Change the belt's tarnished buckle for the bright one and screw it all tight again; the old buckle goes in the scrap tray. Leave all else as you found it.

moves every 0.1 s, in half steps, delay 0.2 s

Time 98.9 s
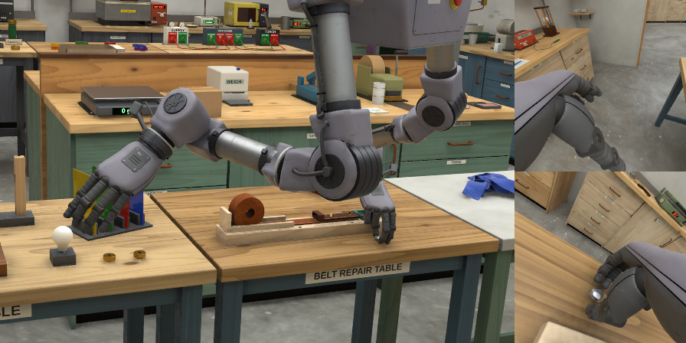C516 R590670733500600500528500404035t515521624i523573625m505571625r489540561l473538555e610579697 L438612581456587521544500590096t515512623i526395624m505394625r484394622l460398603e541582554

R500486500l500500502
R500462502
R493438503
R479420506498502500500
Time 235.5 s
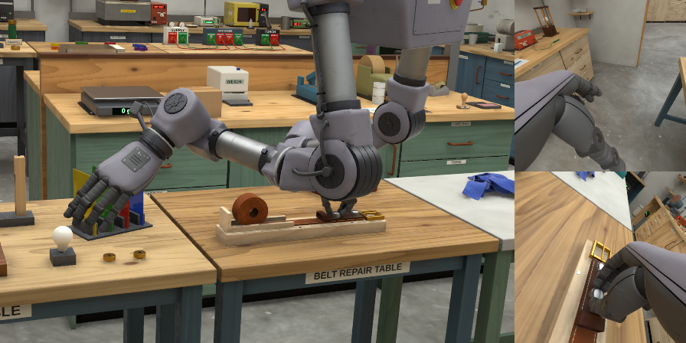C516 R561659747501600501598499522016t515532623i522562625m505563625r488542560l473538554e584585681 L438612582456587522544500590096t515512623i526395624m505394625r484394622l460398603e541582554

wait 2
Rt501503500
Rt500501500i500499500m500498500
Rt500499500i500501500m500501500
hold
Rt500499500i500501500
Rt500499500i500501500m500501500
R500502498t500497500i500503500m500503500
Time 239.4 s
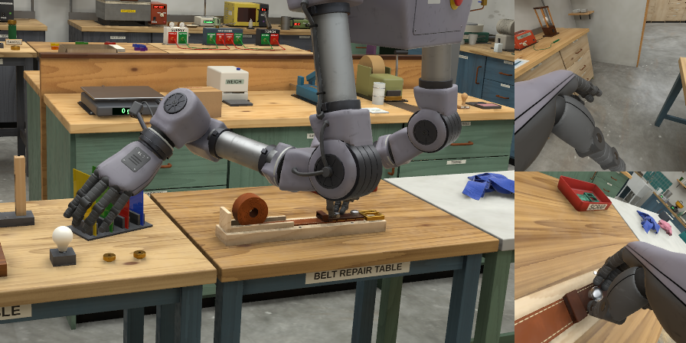C516 R561660747500600500555500584023t515527624i522566625m505565625r489541565l473538559e601586668 L438612582456587521544500590096t515512623i526395624m505394625r484394622l460398603e541582554

Ri500499500m500495500
Rt500499500i500498500m500499500
R500502500498502500500t501505499i500496499m500498499
R500502500498512500500t501511497i499493498m500496498r500500497l500500498
R500500500500524500500
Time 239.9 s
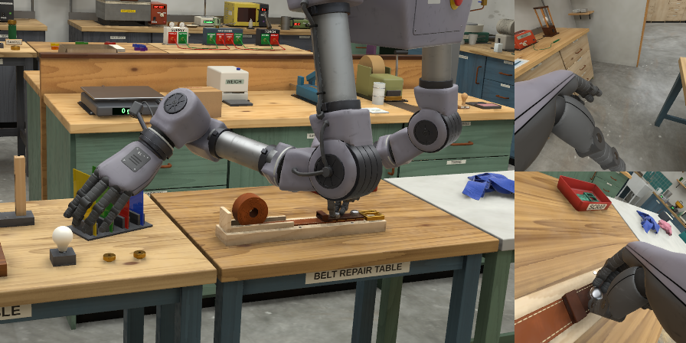C516 R562660747500600501555500584019t515529624i522564626m505562626r489541565l473538559e601586668 L438612582456587522544500590096t515512623i526395624m505394625r484394622l460398603e541582554

R498500498500530500500t501511497i499493498m500495498r500500497l500500497
R500502500500536500500r500500497
R500502500500556500500t503511497m500494498l500500498
R500502500500574500500t504513497i499493498r500500497l500500498
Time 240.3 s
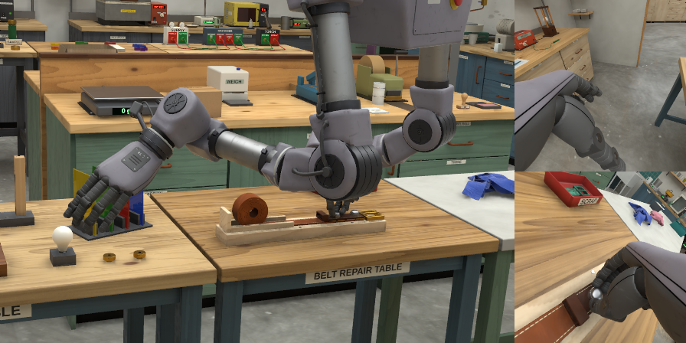C516 R561660747500600500565500576016t514531624i522562625m505562625r489541562l473538557e598586670 L438612582456587522544500590096t515512623i526395624m505394625r484394622l460398603e541582554

R500502500498578498500t504515496i499492498m500493497r500501497l500500498
R500500500498570498500m500492497l500501498
R500500500500542500500r500501498l500501498
R500502500500516500500t506515496i499491497r500501498l500501498
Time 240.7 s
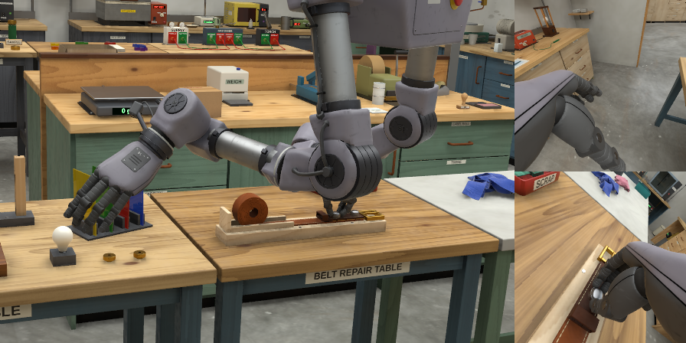C516 R561660747500600500592500539016t513531624i522562625m505562625r488541559l473538554e588586677 L438612582456587522544500590096t515512623i526395624m505394625r484394622l460398603e541582554

R500504498t506508498i500495498m500496498l500501499
Rt505505499i500497499m500497499r500500501l500501500
Rr500499503l500500502
R500504500500500500500
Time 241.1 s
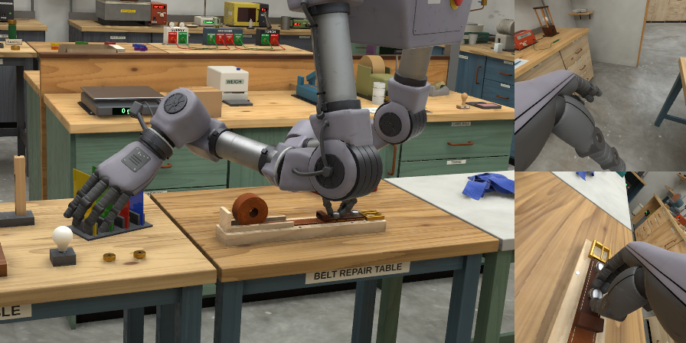C516 R562659747500600500598500521014t514532624i522561625m505561625r488542556l472539552e585585681 L438612582456587522544500590096t515512623i526395624m505394625r484394622l460398603e541582554

hold
hold
R500500500t502506498r500500502l500500501
hold
hold
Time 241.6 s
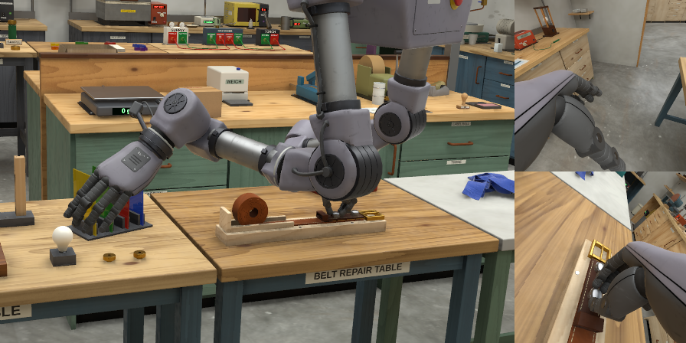C516 R562659747500600500598500520015t515531624i522561625m505561625r488541559l473539554e585585681 L438612582456587522544500590096t515512623i526395624m505394625r484394622l460398603e541582554

Rt501505499
R500500500
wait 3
Rt500504499m500498499
Rt500501500i500499500m500499500
Rt500499500i500501500m500501500
hold
Rt500499500i500501500m500501500
Ri500502500m500502500
Rt501496500i500504500m500504500
Rt500492500i501507500m500507500r500499502l500499502
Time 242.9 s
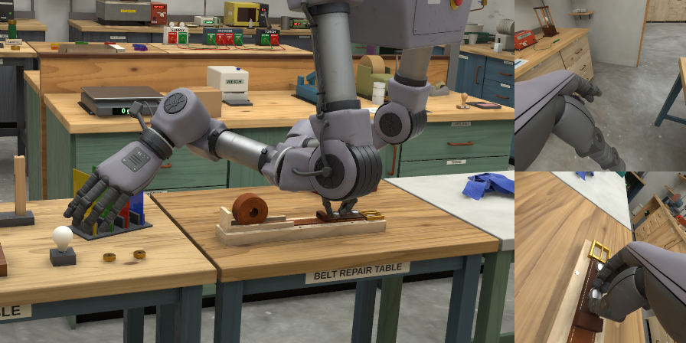C516 R562659747500600500598500521017t515530624i522562625m505562625r488541561l473539555e585585681 L438612582456587521544500590096t515512623i526395624m505394625r484394622l460398603e541582554

Rm500506500r500499503l500499503
Rt499497500r500499504l500499503
Rl500499503
Rr500500502
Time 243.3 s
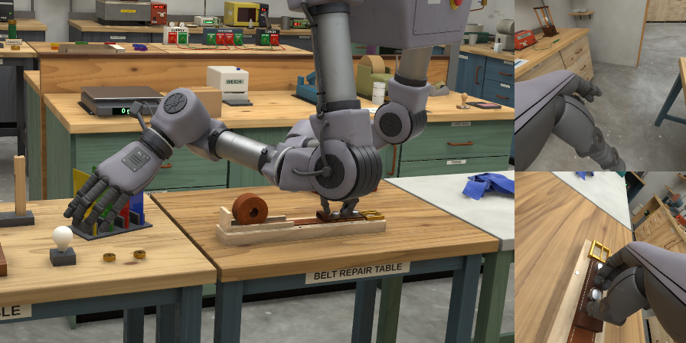C516 R562659747500600500598500521029t515524624i522569625m505568625r489541563l473538556e585585681 L438612582456587521544500590096t515512623i526395624m505394625r484394622l460398603e541582554

Rl500500501
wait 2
R502474498t500497501i500503500m500503500
R507448493506496501500t500493501i501506500m500506500
R536432472523482506500t500491500i501509500m500509500
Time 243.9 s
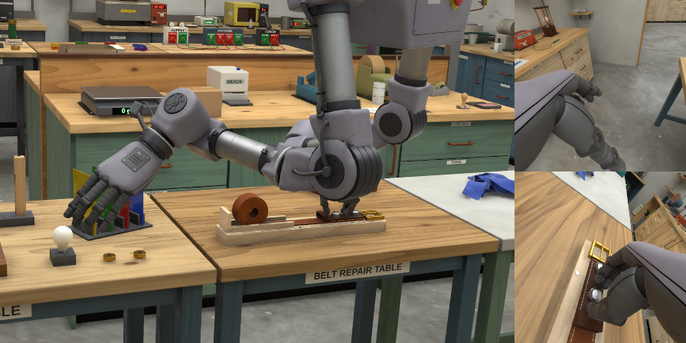C516 R562659747500600500598500521031t515524624i523570625m505569625r489540566l473538559e585585681 L438612582456587521544500590096t515512623i526395624m505394625r484394622l460398603e541582554

R567434447540468513500t500490500i501510500m500510500
R592438429551460519500t500490499i501510500m500511500
R596440430557456523500t500489500i501510500m500511500
R595442434556456528500t500489500i501511500m500511500
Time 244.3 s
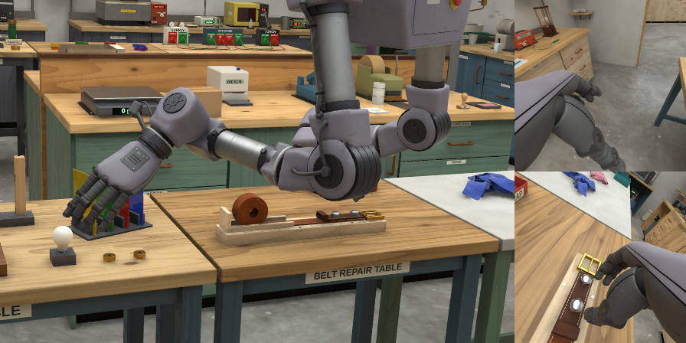C516 R568647743495599515595500532049t515515625i523579625m505579625r489540566l473538559e600586667 L438612582456587522544500590096t515512623i526395624m505394625r484394622l460398603e541582554

R588446439549458531500t500489500i501511500m500511500
R570456452538464527500t500489500i501511500m500510500
R550470460527472521500t500489499i501510499m500510500
R524486478514486515500t500491498m500510500
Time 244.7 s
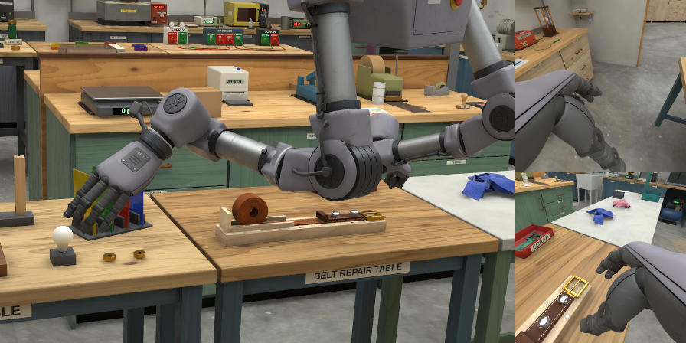C516 R586634731469584544581499558077t515501625i525593626m505593625r489540566l473538559e636569642 L438612582456587522545500590096t515512623i526395624m505394625r484394622l460398603e541582554

R510496492505494507500i501505499
Rm500503500
hold
hold
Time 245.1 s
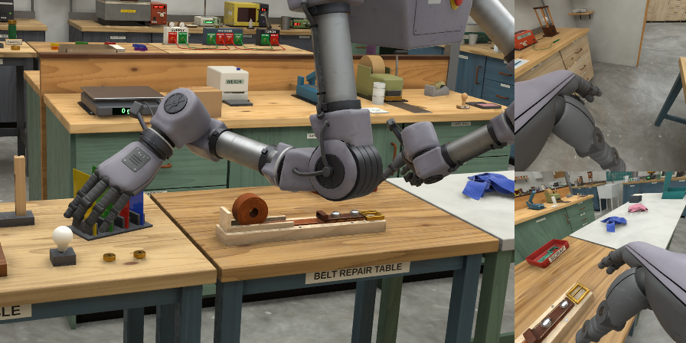C516 R592630725454574549573500568096t515489623i526604625m505606625r489540566l473538559e650557640 L438612582456587522545500590096t515512623i526395624m505394625r484394622l460398603e541582554

hold
hold
hold
hold
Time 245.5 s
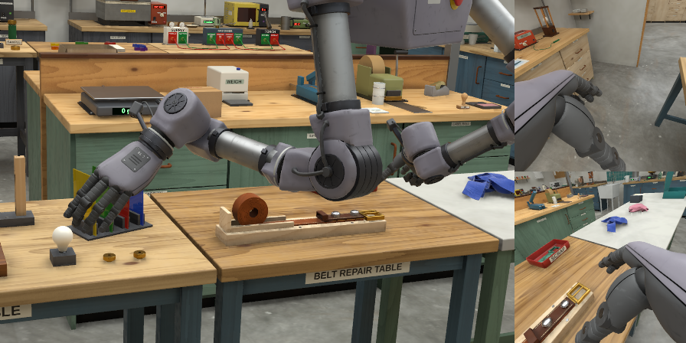C516 R592630726454574549573500568096t515488623i526606624m505606625r489540566l473538559e650557640 L438612582456587521544500590096t515512623i526395624m505394625r484394622l460398603e541582554

hold
hold
hold
hold
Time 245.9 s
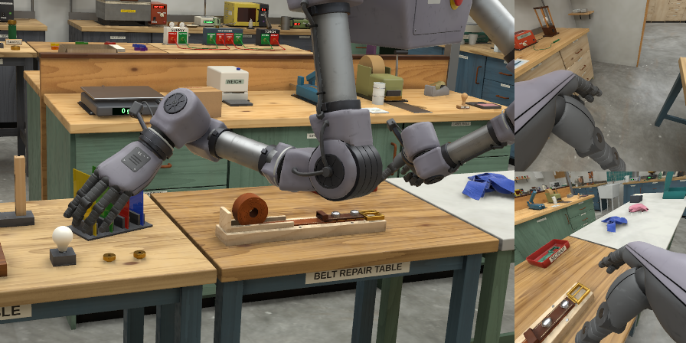C516 R592630726454574549573500568096t515488623i526606624m505606625r489540566l473538559e650557640 L438612582456587521544500590096t515512623i526395624m505394625r484394622l460398603e541582554

hold
hold
hold
hold
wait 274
done
